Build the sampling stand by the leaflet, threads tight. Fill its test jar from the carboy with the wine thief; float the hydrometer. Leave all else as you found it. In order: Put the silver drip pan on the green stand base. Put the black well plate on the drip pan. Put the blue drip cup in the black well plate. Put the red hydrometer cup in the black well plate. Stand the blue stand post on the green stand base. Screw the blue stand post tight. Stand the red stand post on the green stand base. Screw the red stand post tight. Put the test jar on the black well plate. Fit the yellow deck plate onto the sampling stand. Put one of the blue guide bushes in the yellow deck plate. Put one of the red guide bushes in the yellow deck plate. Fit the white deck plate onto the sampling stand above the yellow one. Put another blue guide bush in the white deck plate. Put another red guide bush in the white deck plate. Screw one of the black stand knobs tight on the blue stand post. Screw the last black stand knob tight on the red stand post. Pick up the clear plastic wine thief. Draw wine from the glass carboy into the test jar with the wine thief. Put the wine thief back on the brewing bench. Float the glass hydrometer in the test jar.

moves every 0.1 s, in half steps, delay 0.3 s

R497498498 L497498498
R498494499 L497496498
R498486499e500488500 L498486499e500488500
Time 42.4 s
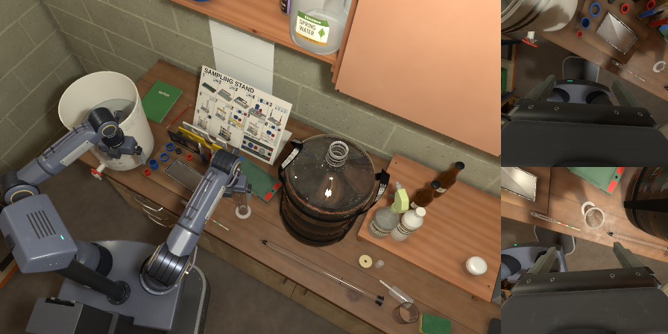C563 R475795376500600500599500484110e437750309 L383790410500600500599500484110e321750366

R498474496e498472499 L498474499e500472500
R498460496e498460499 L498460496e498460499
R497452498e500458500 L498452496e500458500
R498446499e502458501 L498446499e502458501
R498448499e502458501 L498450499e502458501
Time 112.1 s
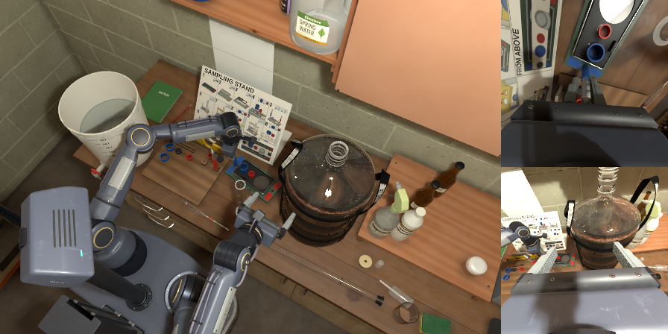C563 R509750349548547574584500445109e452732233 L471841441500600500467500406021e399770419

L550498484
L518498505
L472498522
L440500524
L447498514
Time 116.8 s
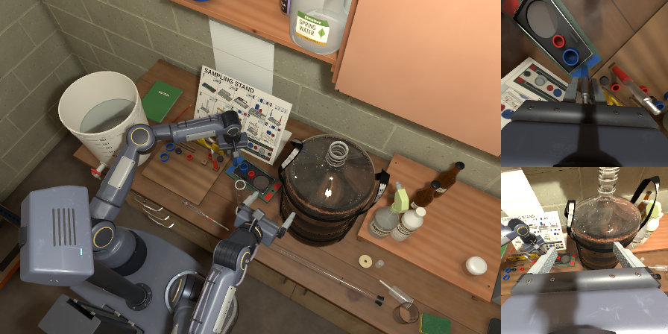C563 R509750349548547574584500445109e452732233 L475835440500600500400500491024e399771419

L475446494496458495500e470470502
L464474494494440494500
L458490492494426491500
L454498490492420490500
L454498490492420490500e430478510
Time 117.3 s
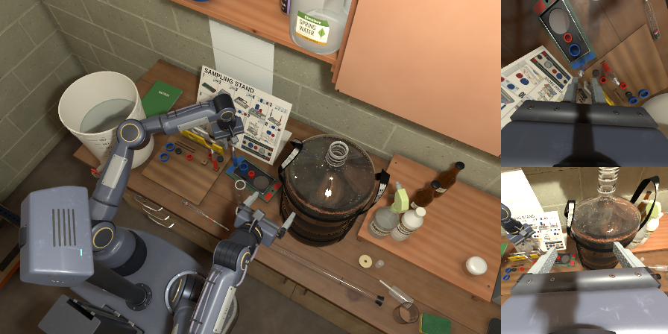C563 R509750349548547574584500445109e452732233 L471813439503600498405502469024e396760417

L456498491491422492500
L455498493489420491500
L455498493492422490500
L458500492494424491500
L464500494493436493500e454476487
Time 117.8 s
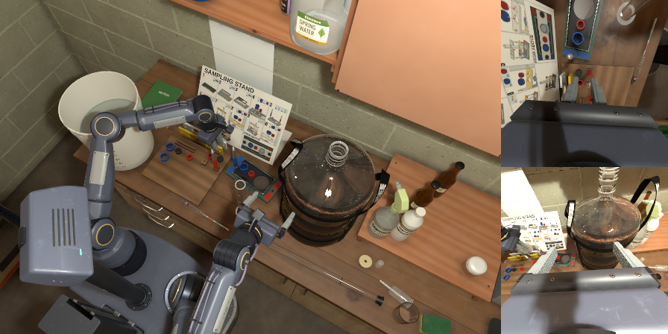C563 R509750349548547574584500445109e452732233 L459813437513599497452504412024e377753420

L474502496494452494500e468486491
L488508497497474498500
L497514498498492499500
L501510498
L500504500
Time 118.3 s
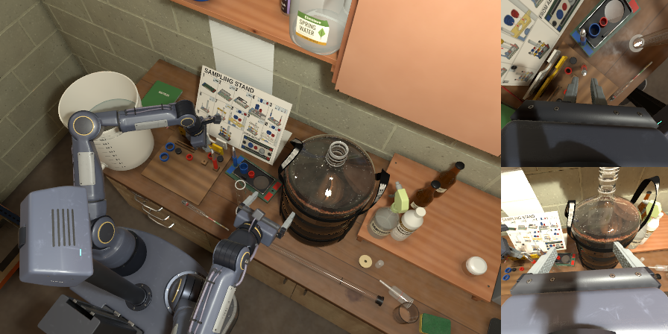C563 R509750349548547574584500445109e452732233 L450814435521598502508500400024e363745417

L498500499
hold
hold
hold
hold
L504518498
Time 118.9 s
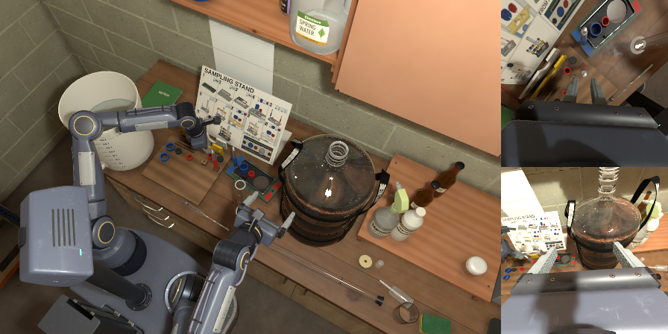C563 R509750349548547574584500445109e452732233 L451816436521598502509500400024e363746417

L508540498
L512558500
L513562501
L510556499
L508540498500500500477
L504518498
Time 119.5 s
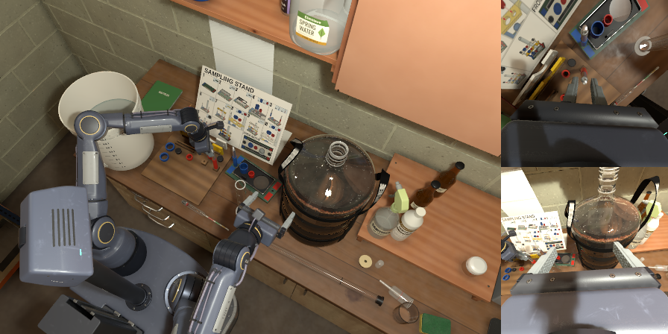C563 R509750349548547574584500445109e452732233 L453825436521598501509500400024e365749419

L501506498502498501500
Le498504503
hold
hold
L498498499
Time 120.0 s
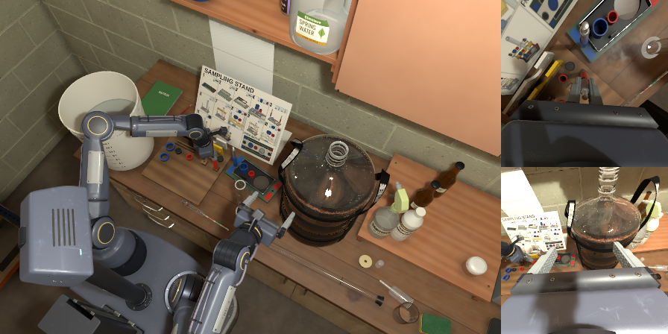C563 R509750349548547574584500445109e452732233 L455833436520598502510500400013e369753421

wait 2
L502470497
L513442491
L543438477
L573448463
L593466454e581506487
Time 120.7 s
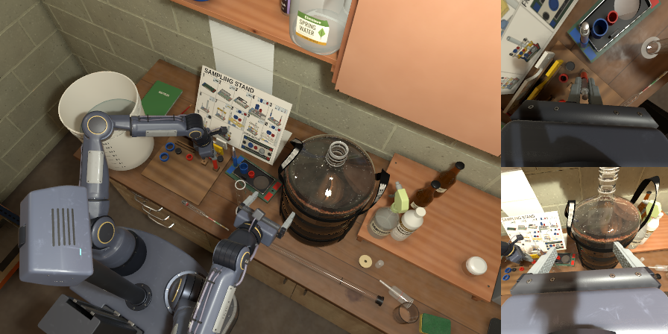C563 R509750349548547574584500445109e452731233 L455831436520598502510500400013e369753421

L596484452501500498500
L599492452
L603496449
L603500449
L599502452e597534459
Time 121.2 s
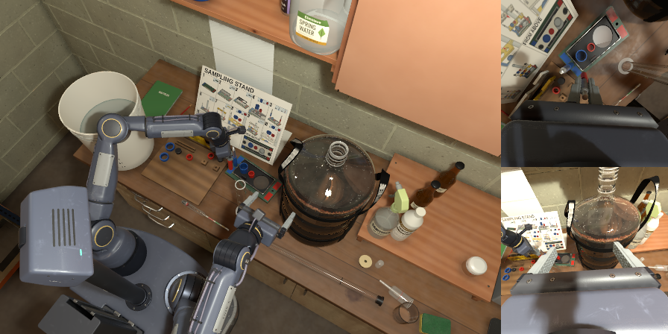C563 R509750349548547574584500445109e452731233 L474820426520598502510500400013e385751417

L599514452e595544454
L591528453
L566534466
L542534479
L520530491
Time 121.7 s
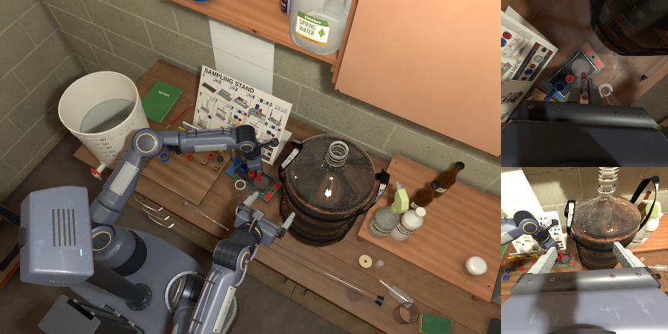C563 R509750349548547574584500445109e452732233 L503821413520598502510500400013e413759406

L503522499
L496512502
hold
L497500498
hold
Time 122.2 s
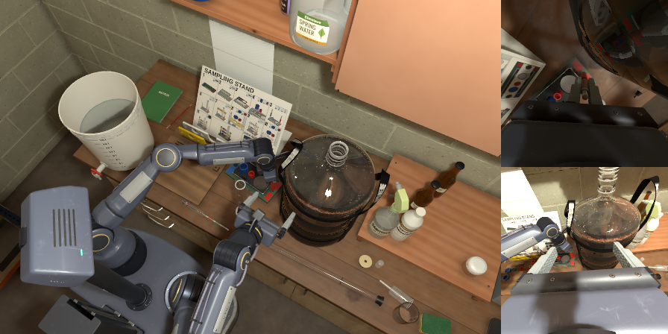C563 R509750349548547574584500445109e452732233 L514830408521598502510500400013e424767399

hold
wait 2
L497500501
L496504502
L496508502
L497508501
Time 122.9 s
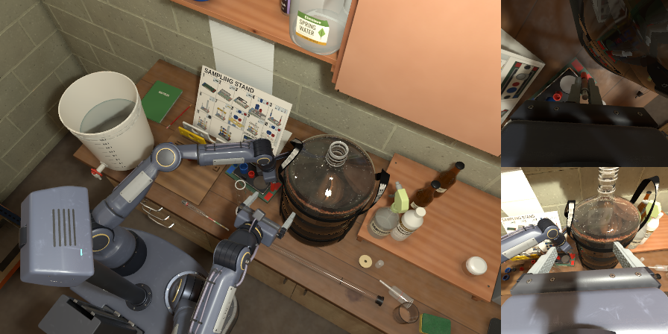C563 R509750349548547574584500445109e452732233 L514831408521598502510500400013e424767399

L498506499
L498506499
L498504499
L496504500
hold
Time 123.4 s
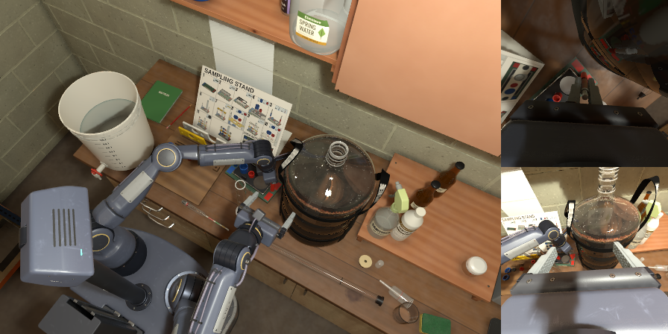C563 R509750349548547574584500445109e452732233 L514833408521598502510500400013e424768400

L496498500
hold
hold
L496498500500540500500
L497498498500572500510
L496498500500552500508
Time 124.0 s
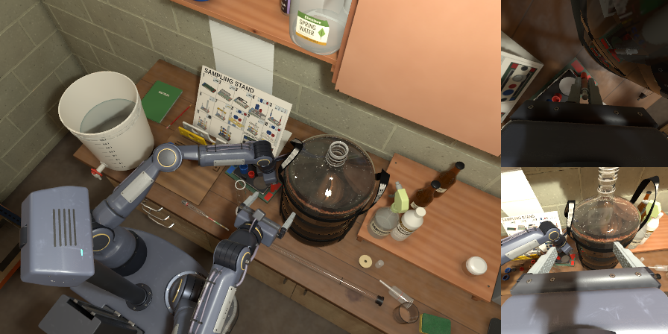C563 R509750349548547574584500445109e452732233 L514834408521598502510500400013e424769400

L496498500500518500500
hold
hold
hold
L497502501500496500500
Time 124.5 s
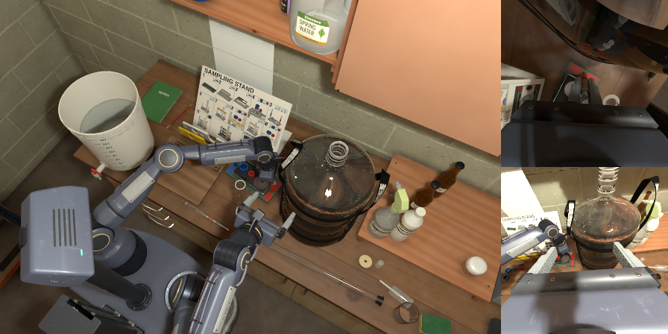C563 R509750349548547574584500445109e452732233 L514834408520598495475500403015e424772400

L496520500500472500500e496506507
L496536500500450500500e496508507
L497528493498462499500
L499508490
L511498493501498498500
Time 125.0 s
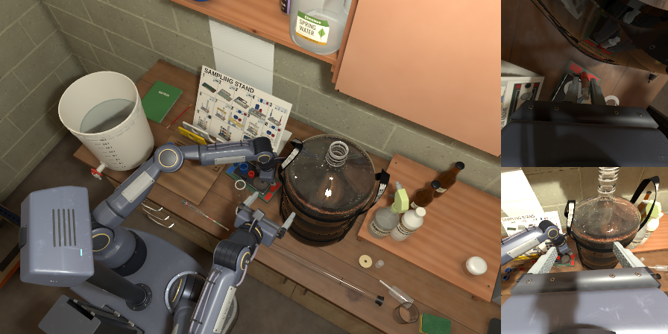C563 R509750349548547574584500445109e452731233 L514836408520598497484500401021e424772401

L522498495
L518498502
L502498511
L470498514
L446498504500500500500
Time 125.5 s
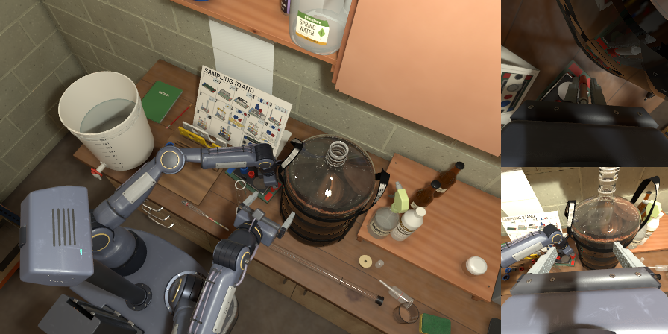C563 R509750349548547574584500445109e452732233 L516840407521598500501500400021e426774399

L456498496
L484498488
L525496487
L550498496
L538498503
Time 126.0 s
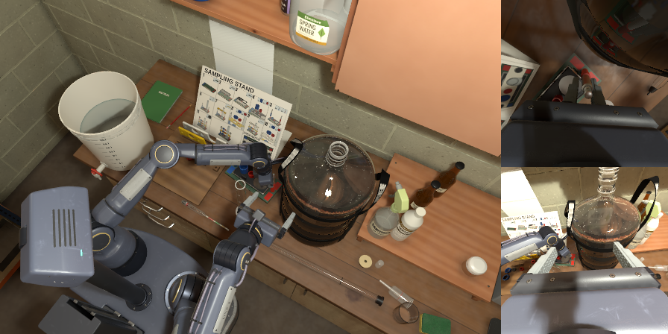C563 R509750349548547574584500445109e452732233 L510840408521598500501500400021e420770404

L508498510
L471498512
L447498505
L456498496e461480535
L484498488
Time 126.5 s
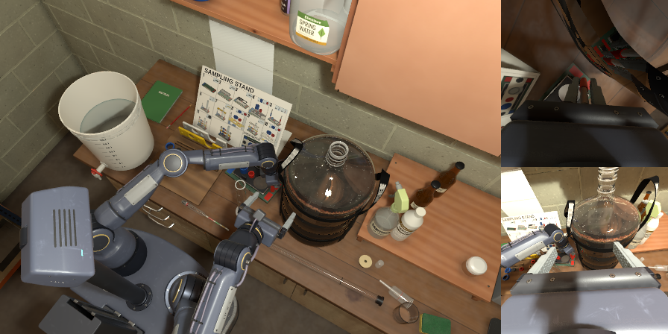C563 R509750349548547574584500445109e452732233 L517840408521598500501500400021e427774398

L525498487
L550498496
L538500503
L508500510
L468498513
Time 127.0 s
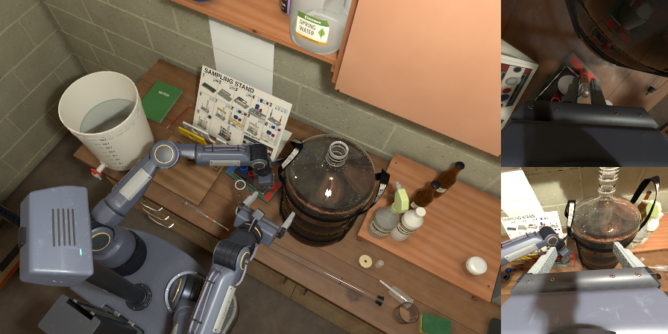C563 R509750349548547574584500445109e452732233 L512840407521598500501500400021e422771402

L446498506
L456498496
L484498488
L525498487
L549498493
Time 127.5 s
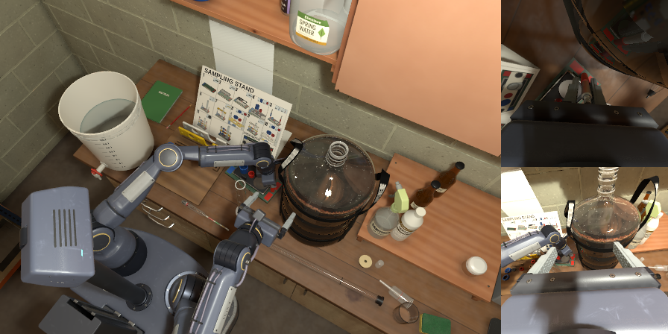C563 R509750349548547574584500445109e452732233 L512840408521598500500499400021e422772403

L538498503
L510498511
L471498512
L447498505
L454498494e460480536
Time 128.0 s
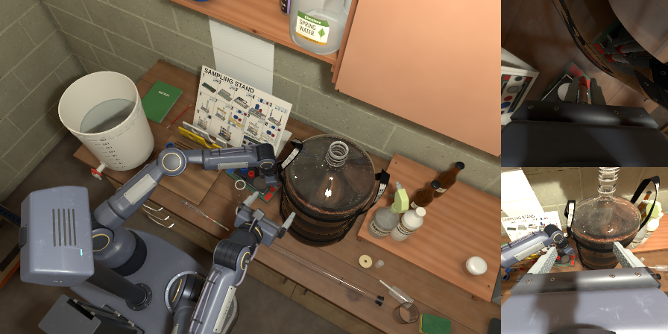C563 R509750349548547574584500445109e452732233 L517840408521598500501500400021e427774398

L484498488
L526498488
L550500496
L538502503
L512500510
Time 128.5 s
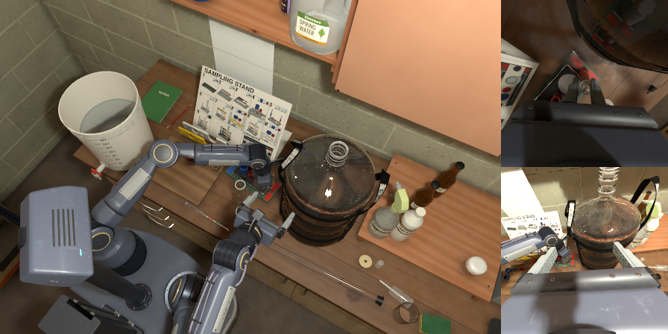C563 R509750349548547574584500445109e452732233 L510840407521598500501500400021e420771404

L497498512
hold
hold
L470498502
L445498501
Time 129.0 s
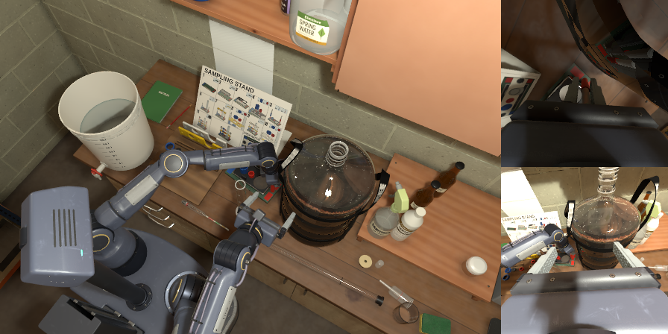C563 R509750349548547574584500445109e452732233 L517840409521598500501500400021e428776398

L450498497
L483498489
L526496488
L549498493
L537500505
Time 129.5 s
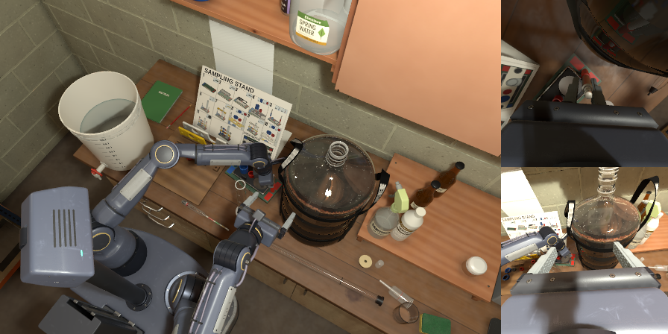C563 R509750349548547574584500445109e452732233 L510841408521598500501500400021e420770404

L509500513
L468498513
L446496504
L452498498e460478536
L483498489
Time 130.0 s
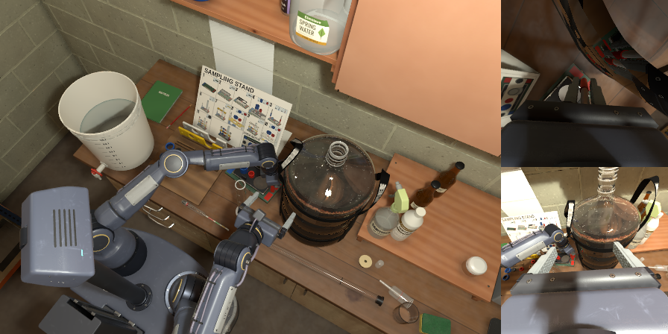C563 R509750349548547574584500445109e452732233 L517841409521598500501500400021e427775398

L525498487
L550498496
L535500505
L506500513
L470498514
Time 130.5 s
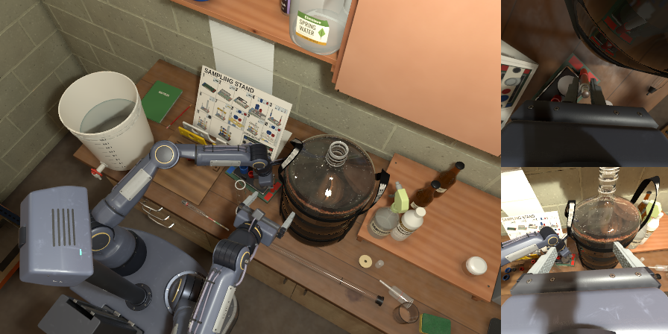C563 R509750349548547574584500445109e452732233 L512840407521598500501500400021e423772402

L446498504
L452498498
L483498489
L526498488
L549498493
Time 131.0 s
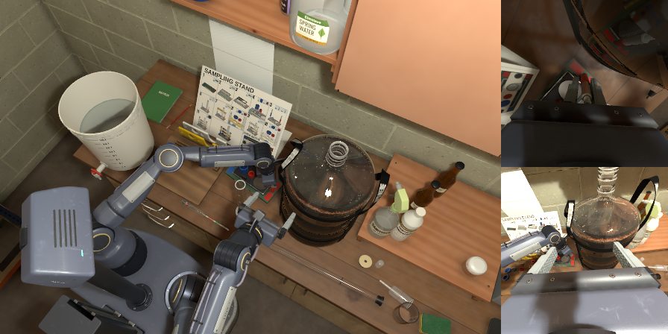C563 R509750349548547574584500445109e452732233 L512841408521598500500499400021e422772403

L535498505
L509500513
L471498512
L446498504e448470548
L452498498e457478539
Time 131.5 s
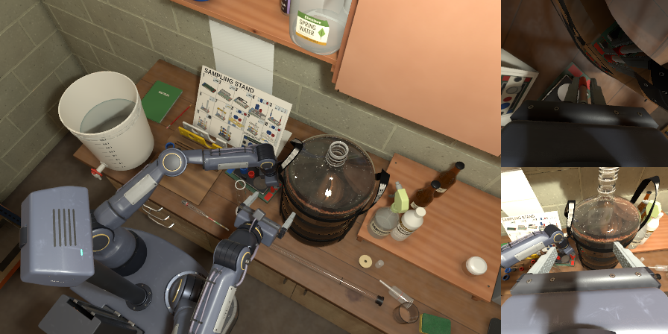C563 R509750349548547574584500445109e452732233 L517841408521598500501500400021e427774398

L483498489
L526498488
L550498496
L537500505500500500500
L509500513
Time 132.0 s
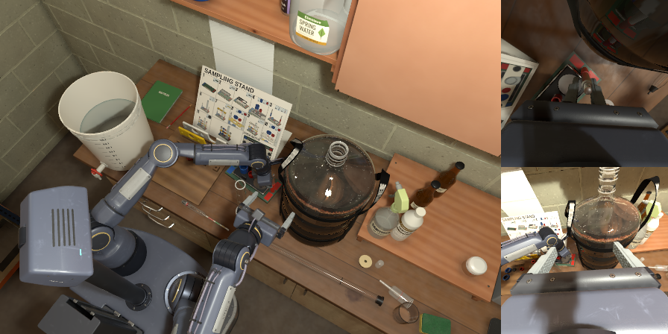C563 R509750349548547574584500445109e452732233 L511841407521598500501500400021e422772402

L483498513
L471498505
L473498502
L487498499502500501479
hold
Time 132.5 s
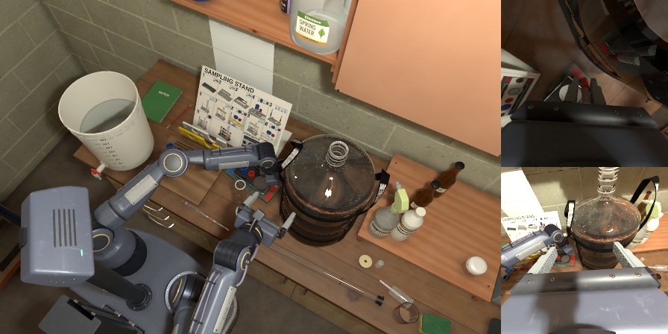C563 R509750349548547574584500445109e452732233 L516841408521598500501499400021e426775399

L497498498
hold
hold
hold
L497498501501504498500
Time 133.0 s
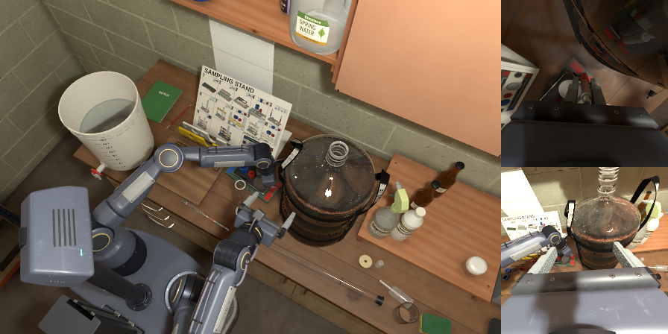C563 R509750349548547574584500445109e452731233 L514841408521598500501500400021e424773401

L497498501501524498500
L497498501500548500500
L497498501500560500500
L497498501500560500500
L497498501500560500500
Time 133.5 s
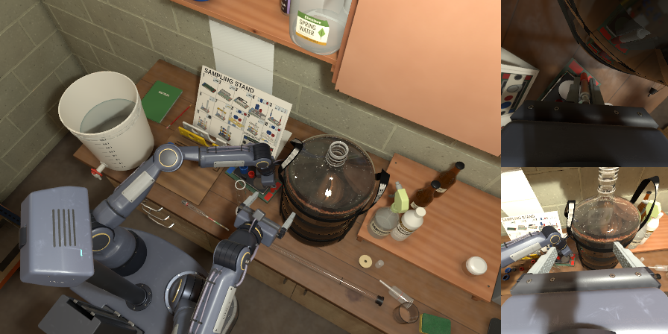C563 R509750349548547574584500445109e452732233 L514841408521598498493500400017e424773402

L496498502501556498500
L496498502501536498500
hold
L498498503
hold
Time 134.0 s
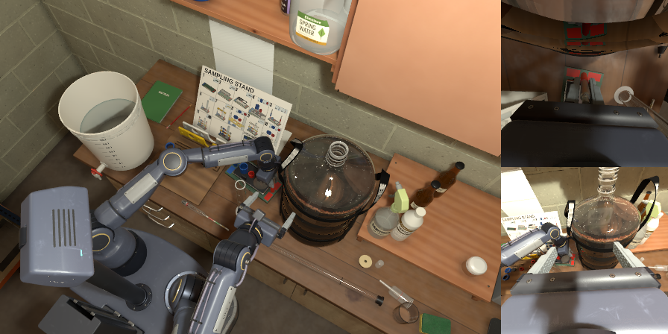C563 R509750349548547574584500445109e452732233 L513841407517598487441500419017e427778400

hold
L497498501500500500500
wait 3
L497498501500500500510
L497498501500500500505
hold
hold
L497498498500496500500
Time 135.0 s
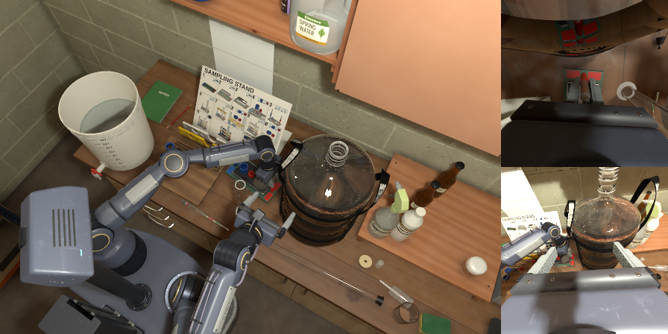C563 R509750349548547574584500445109e452731233 L513841407516598486436500423017e427779399

L498498499502468501500
L499498502502432501500
L496498502501414498500
L497498501501410498500
L498496496500438500500
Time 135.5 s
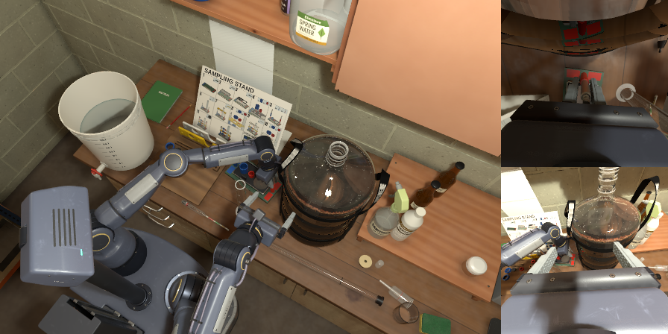C563 R509750349548547574584500445109e452732233 L513841408517598488445500417022e427778399

L499496490498474499500
L509498494
L521498497
L519498503
L507500511500502500500
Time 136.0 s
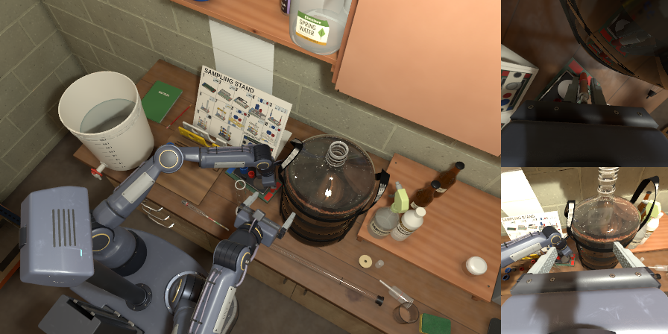C563 R509750349548547574584500445109e452732233 L514841407521598501501500400022e424771400

L476498516e481498523
L448498507
L449498498
L473498490
L515498488
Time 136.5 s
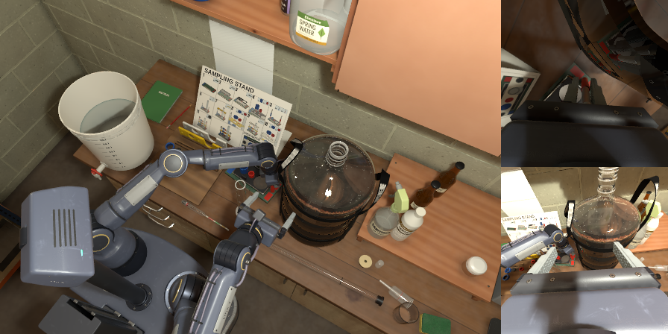C563 R509750349548547574584500445109e452732233 L516841408521598500501500400022e426773399

L548498492
L542498505
L516498512
L477498514
L447498505
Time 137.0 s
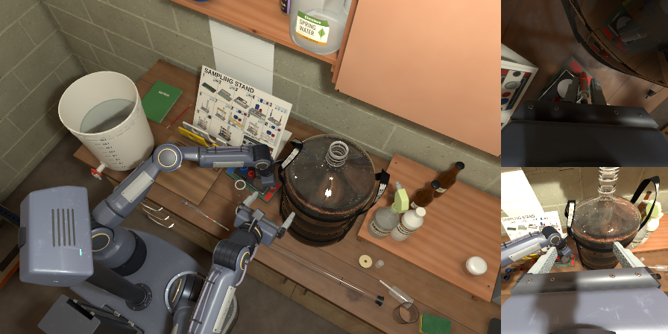C563 R509750349548547574584500445109e452732233 L515841407521598500501500400022e425772399

L447498497
L473498490
L516498489
L549498493
L540500504
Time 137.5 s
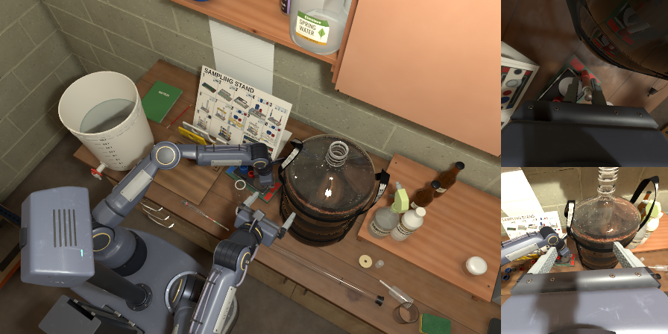C563 R509750349548547574584500445109e452732233 L510841408521598500501500400022e421769403

L513500513
L488498516
L472498506
L471498501
L478498498501500503478
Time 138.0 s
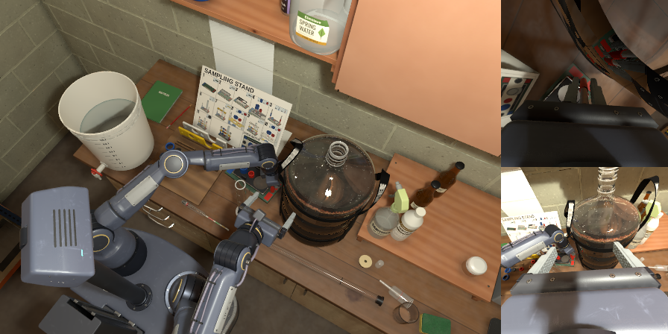C563 R509750349548547574584500445109e452732233 L517841408521598500501500400022e428774397

L492498497
hold
hold
hold
L499498502501520498500e497514508
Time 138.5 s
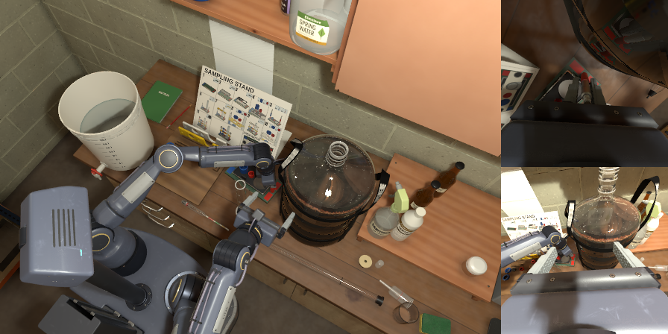C563 R509750349548547574584500445109e452732233 L513841408521598500501499400017e424771400

L497498501501546498500
L497498501501558498500
L497498501501562498500
L496498502503564499500
L496498502503562499500
